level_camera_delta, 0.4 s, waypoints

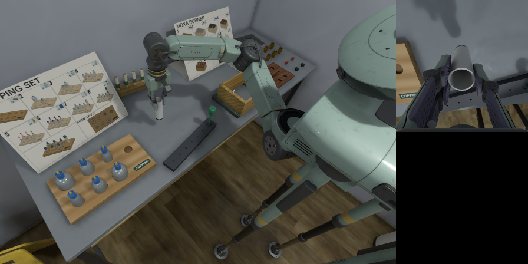R -90 631 631, 1 100 0, 82 0 58, 30. Base. Camera 1610, 9 79 61, 99 -11 0

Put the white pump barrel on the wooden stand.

R403503366501487501495
